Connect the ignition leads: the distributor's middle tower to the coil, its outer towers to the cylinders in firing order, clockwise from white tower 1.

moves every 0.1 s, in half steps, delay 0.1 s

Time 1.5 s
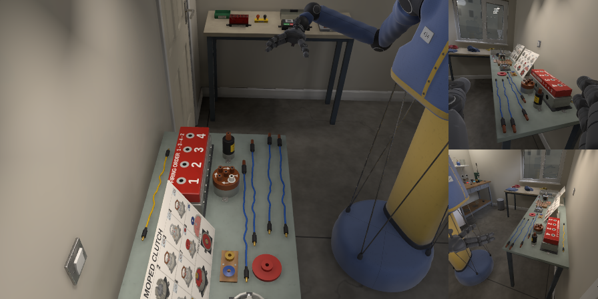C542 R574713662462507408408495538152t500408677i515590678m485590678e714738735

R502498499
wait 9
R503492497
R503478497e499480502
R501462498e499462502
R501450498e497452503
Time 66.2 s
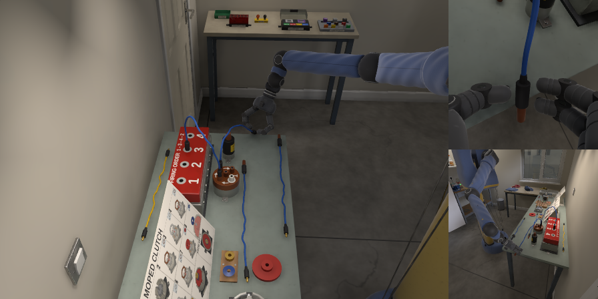C542 R534796613461582458416487553031t500473659i515526660m485526660e647691580

R496506491e474502495
Re476498496
hold
hold
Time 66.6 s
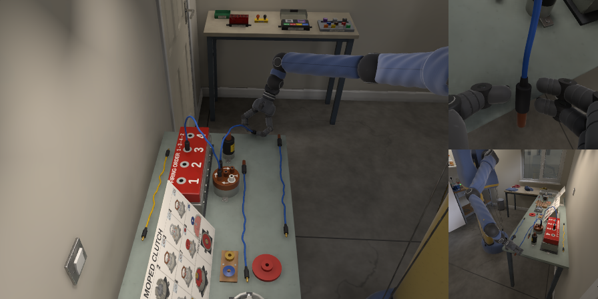C542 R534797612461582458416487553031t500473659i515526660m485526660e646692580

hold
R499496496
hold
R501494496500502500500
Rt500504500i500496500m500496500
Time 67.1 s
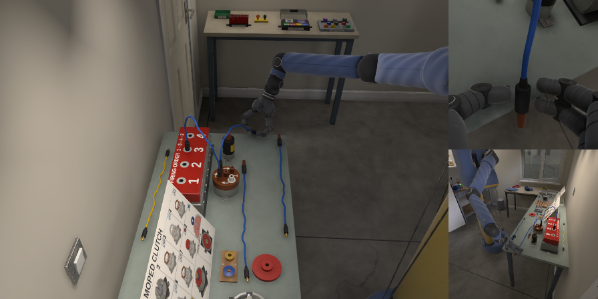C542 R533797612461582458417487554031t500473659i515526660m485526660e647692580

Rt500505500m500495500
Ri500496500
Rt500503500i500496500m500495500
Rt500502500i500496500m500495500
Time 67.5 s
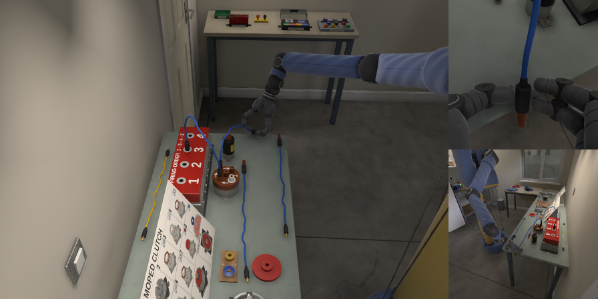C542 R534797612460582458417487554022t500477659i515522660m485521660e647692580

Rt500503500i500496500
Rt500503500i500496500m500495500
Rt500499500i500496500m500501500
Rt500503498i500497499m500497499
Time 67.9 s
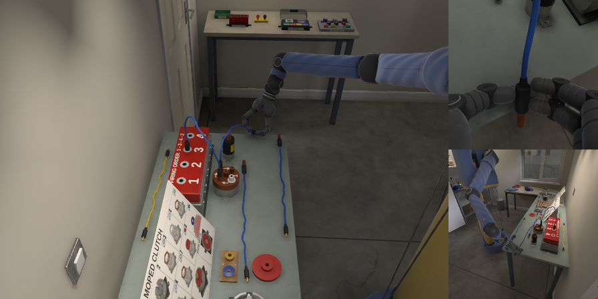C542 R534797612460582458417487554017t500479659i515518660m485518660e647692580

Rt500512492i500491495m500490494
Rt500521487i500485491m500483491
Rt500521486i500483490m500482490
Rt500520488i500482491m500482491
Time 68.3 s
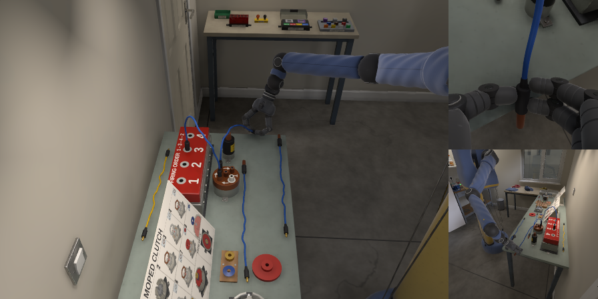C542 R534797612460582458417487554010t500483656i515516658m485515659e647692580

Rt500519489m500482491
Rt500519489m500482491
Rt500519489i500484492
hold
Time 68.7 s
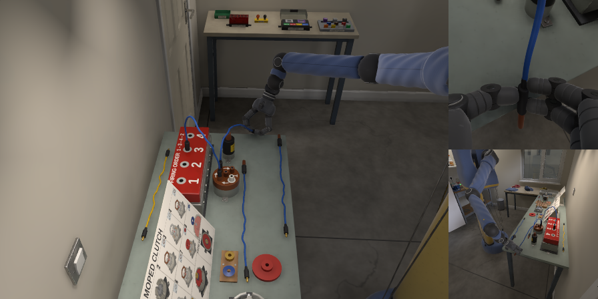C542 R534797612460582458417487554006t500485656i515514658m485514659e647692580

hold
hold
R502496494
hold
hold
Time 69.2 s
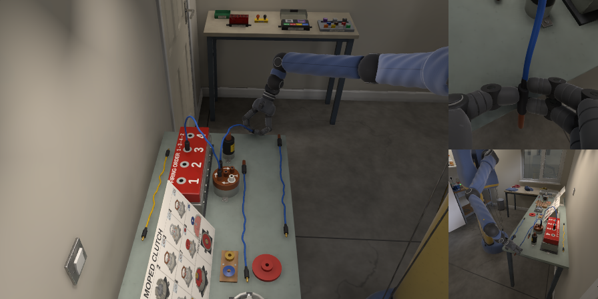C542 R534797612460582458417487554006t500485656i515513658m485514659e647692579

hold
R501480496
R499462496499502502500
R493446494496508514500
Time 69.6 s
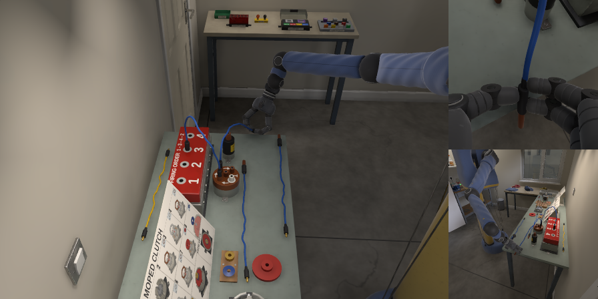C542 R533793612460582459417487554006t500485656i515513658m485514659e650691580

R482436489491514527500
R464420480486520536500
R448408470481526538500t500518489i500484491m500482489
R438408461476524535500
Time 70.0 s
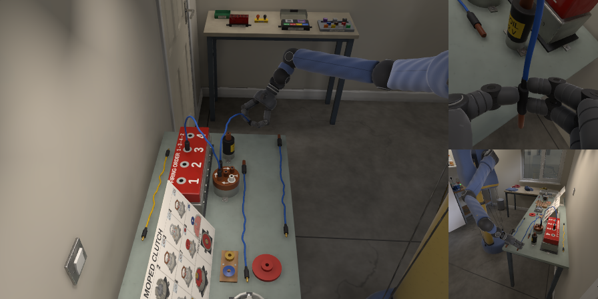C542 R525776608436566460431475568006t500485657i515513658m485514659e665702574

R429412456471518530500
R422418452470514527500
R419424447469514525500
R414430444467512524500
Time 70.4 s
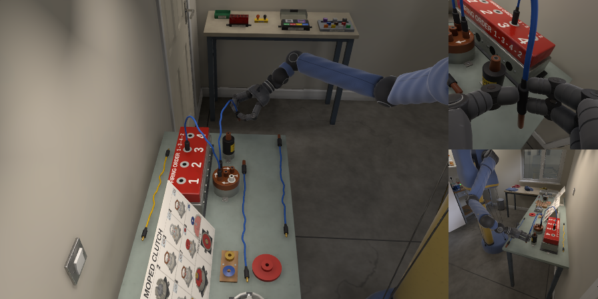C542 R509757599421543457445479581006t500485657i515513658m485514659e662714565

R408438442467510524500e428558445
R402450441470510521500t500521487i500483491m500481490
R398462440474510518500
R398476440482508514500
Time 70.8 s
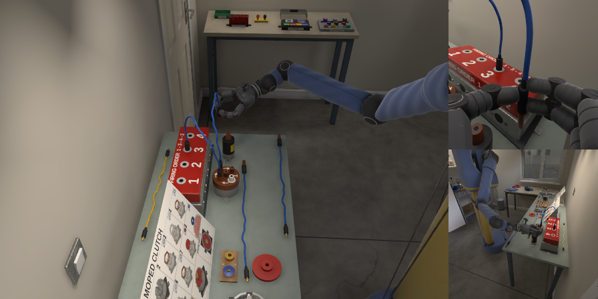C542 R487746587412520456453490588006t500485657i515514659m485514659e647726554

R400488442487504509500
R408498448495502505500
R423506456
R445508467
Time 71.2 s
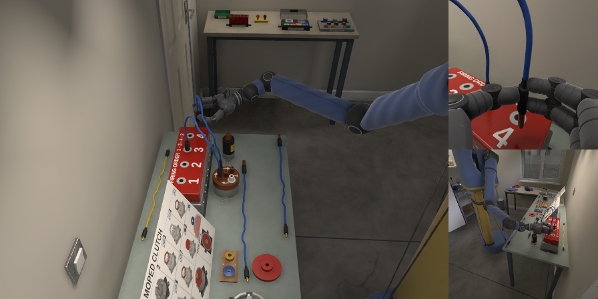C542 R466745576411513456455494589006t500485657i515514659m485514659e631729547

R467504477501502498500
R485500488
R497498495
hold
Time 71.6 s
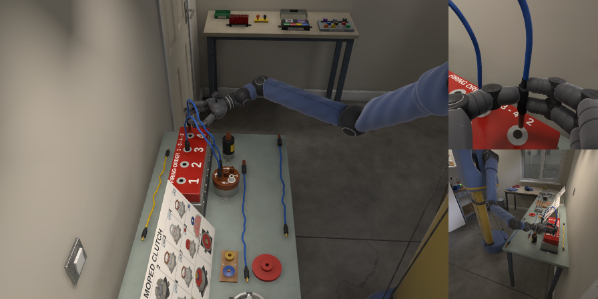C542 R461746573411514457456494589006t500485657i515514659m485514659e628729546

hold
hold
Rt500520487
Rt500517490i500485492m500483491
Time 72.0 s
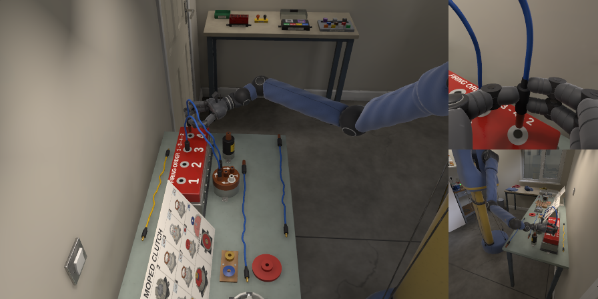C542 R461747573411514457456494589007t500485657i515514660m485514660e628729546

R502496499t500515491i500486493m500485492
hold
hold
hold
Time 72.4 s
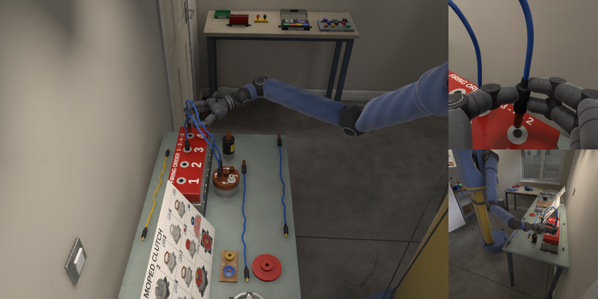C542 R461747574411514457456494589009t500483658i515515660m485515661e628729546

R502506499501500504500
R504514499502500507500
R504516499
R502510499499500502500
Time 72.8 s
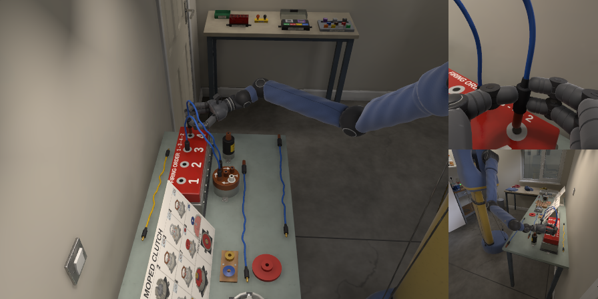C542 R462749574411512457456492589010t500483658i515516661m485515661e628729546

hold
R501498496
hold
hold
R501498496503500505500
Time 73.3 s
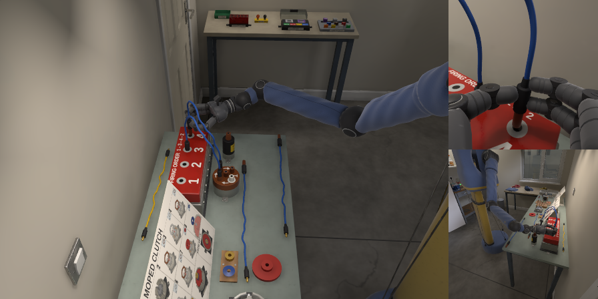C542 R462750574410511457456492589011t500482659i515516661m485515661e628729545

R503500497506500510500
R502500499
hold
R501500496
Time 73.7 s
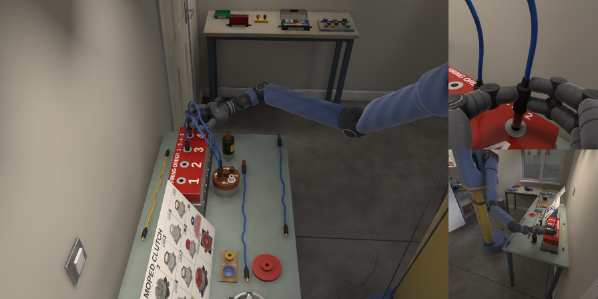C542 R462751574410509457456488589011t500482659i515516661m485515661e628730545

R501504496
R501506496
R501506498
R501508498
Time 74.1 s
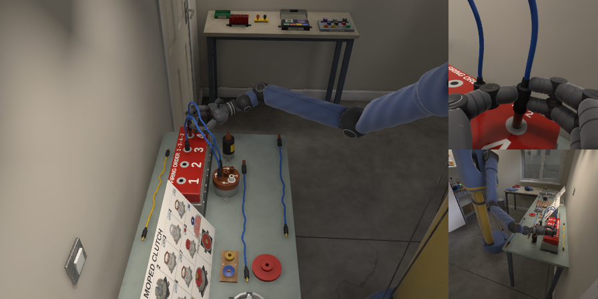C542 R462753574410508457456488589011t500482659i515516661m485515661e628730545

R501508496
hold
hold
R502498499
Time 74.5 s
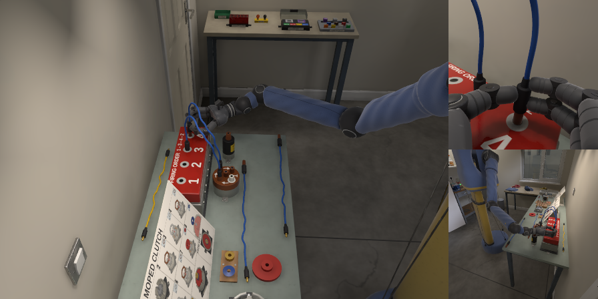C542 R462754574410508457456488589011t500482659i515516661m485515661e628730545

hold
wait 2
R501506496
R501516496
R501520498
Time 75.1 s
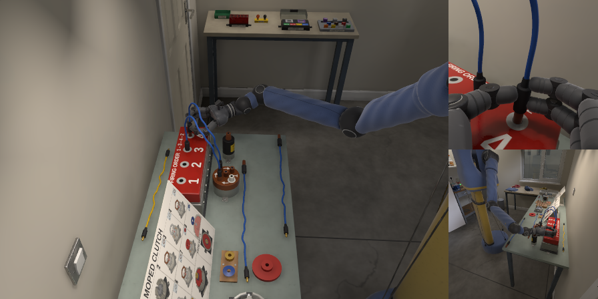C542 R462755574410508457456488589011t500482659i515516661m485515661e627730545

R502526499t500521487i500481489m500482490
R503528497t500523485i500480488m500481489
R503532497t500525483i500478487m500478487
R502540499
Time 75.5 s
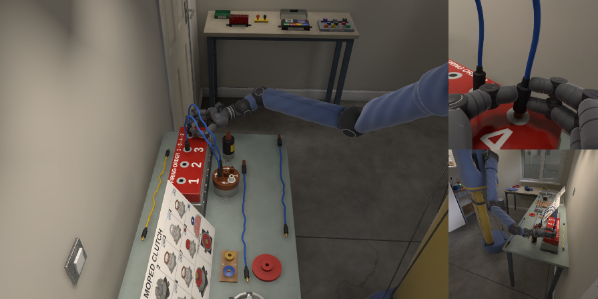C542 R462758574410508457456487589011t500482659i515516661m485515661e626729545

R502540499
R505524497
hold
hold
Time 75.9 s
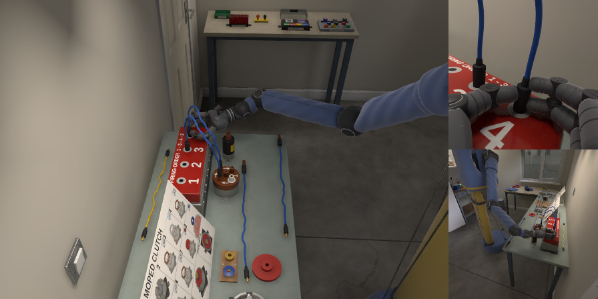C542 R462761574410508457456487589011t500482659i515517661m485515661e625728545

R505516497
R505506497
R505498497
R505490497
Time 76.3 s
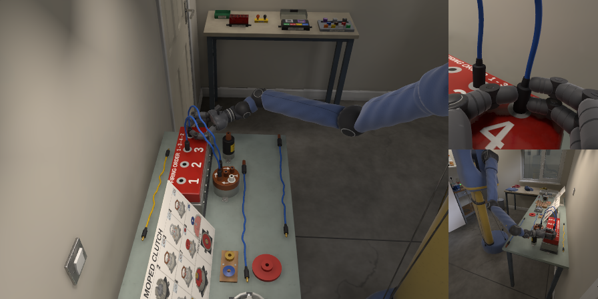C542 R462761574410509457456488589011t500482659i515516661m485515661e626729545

R505488497
hold
hold
R505494497t500513492i500488494m500488494
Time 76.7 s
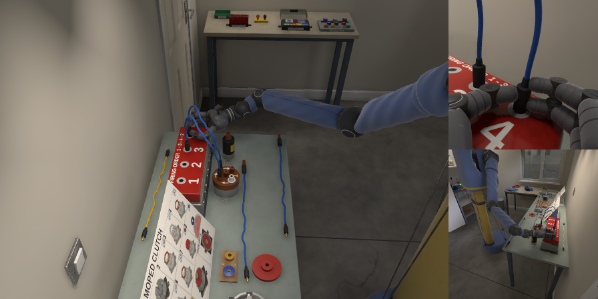C542 R462761574410509457456488589011t500482659i515516661m485515661e627730545

R506496500t500500499i500499500m500499500
R517494505t500498500i500501500m500501500
R532488511t500498500i500502500m500503500e507498506
R553488520t500497499i500504499m500504499
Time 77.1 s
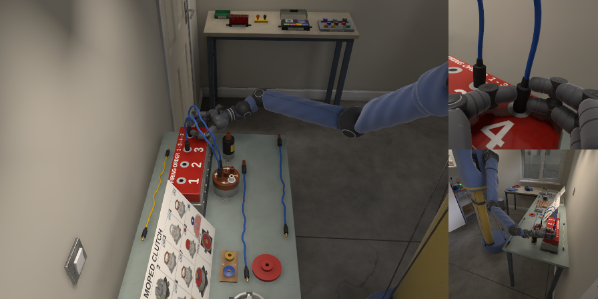C542 R464760575410509457456488589013t500481659i515517662m485516662e629730545

R564490530t500491499i500510499m500511499
R583490537t500483501i500517499m500517499
R600488543t500482508i500523512m500523512
R606484543t500474518i500521516m500521516
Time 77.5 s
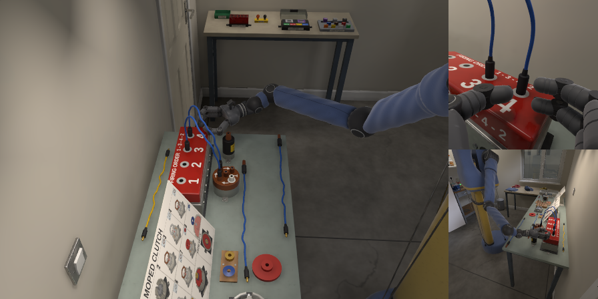C542 R481758583410509458457488589038t500469660i515529661m485529661e644731548

R604476536499502502500t500476515i500525514m500525514
R583472514492514508500t500475509i500525507m500526507
R562468494482526512500t500480502i500523503m500523503
R550466482478534513500t500487500
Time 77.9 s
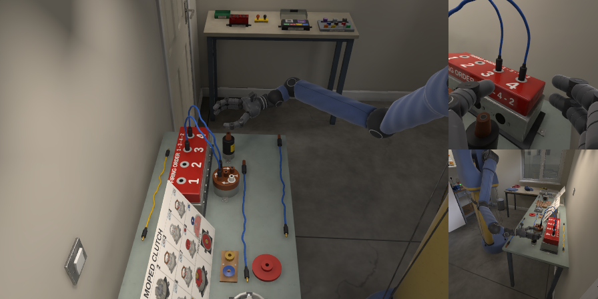C542 R501753589407505464464490593099t500438677i515560678m485560678e661740538

R542462474478540513500t500493499i500507500e550584358
R538458467476542512500e553572355
R536452460477544510500e536566344
R529450454477546508500
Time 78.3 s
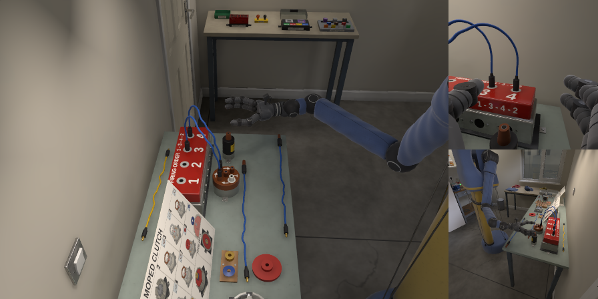C542 R511744585400494494493505600119t500429677i515570679m485570678e674757505

R524450450478546506500
R519448443477548502500e487536327
R516442432474552497500e499522342
R516438426472554495500e498512363
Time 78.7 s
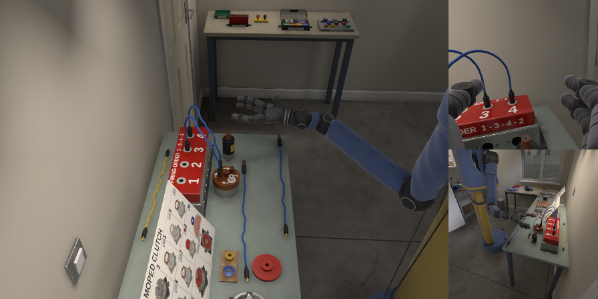C542 R517733575405495530528522593120t500428676i515571678m485570678e674765469

R512444425475548491500e483506388
R506450425476540489500e458504402
R500458430478532490500e433500403
R496466439482524491500e412496398
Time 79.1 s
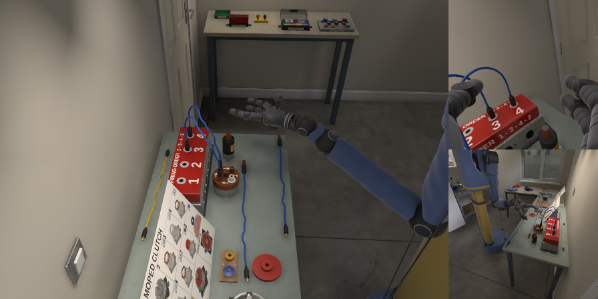C542 R520722560419510558558535574120t500428676i515571678m485570678e668766447

R494472445484520491500e397488390
R494472447486518490500
R490472445486514490500
R486476444484512490500
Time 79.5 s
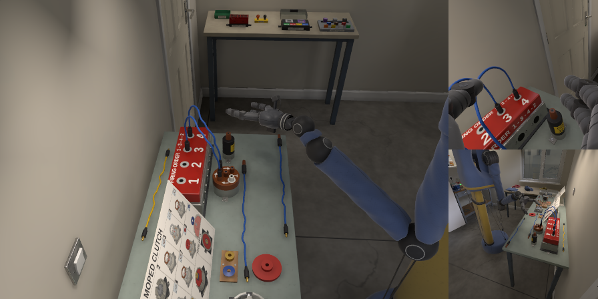C542 R518717548429523567570538561120t500428676i515571678m485570678e647762424

R483478446485510488500e381456418
R482478445485506488500e393458444
R481482447483504487500e381444433
R477482448483502485500
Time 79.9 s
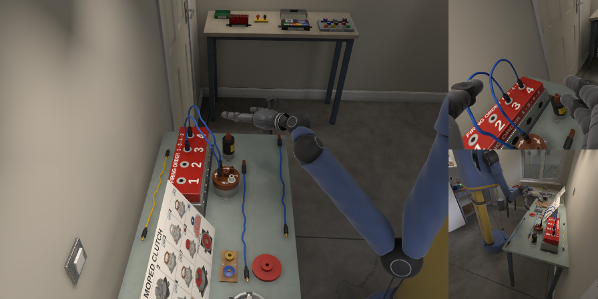C542 R515714536435536567576538553120t500428676i515571678m485570678e624752408

R474482443483500485500
R472482443483500485500
R477484454487498488500
R485486471490498491500
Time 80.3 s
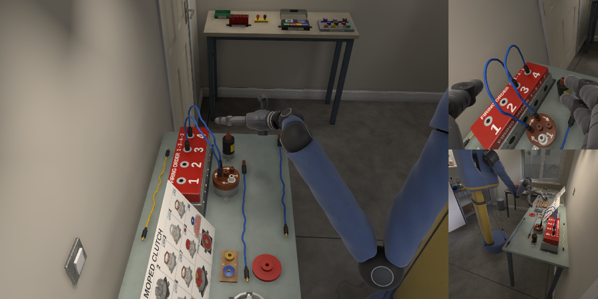C542 R509711524439550562579536549120t500428676i515571678m485570678e601735391

R493492486
R499494496496500499500
hold
hold
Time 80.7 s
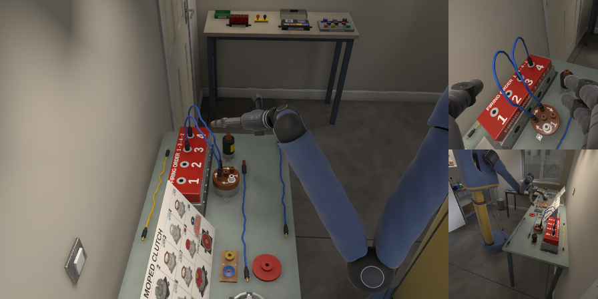C542 R508710521440554560580536548120t500428676i515571678m485570678e596730388

hold
hold
R503496503
R505496503
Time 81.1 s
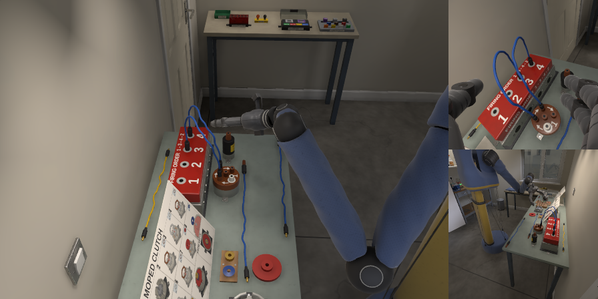C542 R507710521440554560580536548120t500428676i515571678m485570678e595730388

hold
hold
hold
B502497500
B507488500
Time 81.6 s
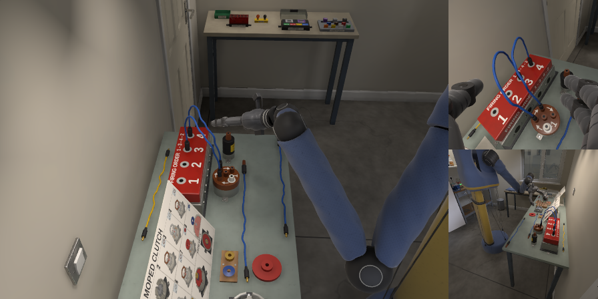C542 R508710521440554560580536548120t500428676i515571678m485570678e595730388

B513479500
B516476500
B514479500
B507488500
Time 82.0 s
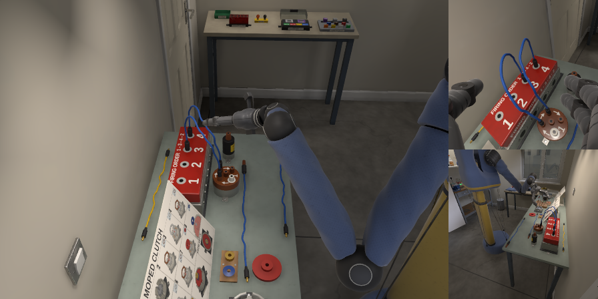C542 R496711522441554559580536548120t500428676i515571678m485570678e584730389

hold
hold
hold
hold
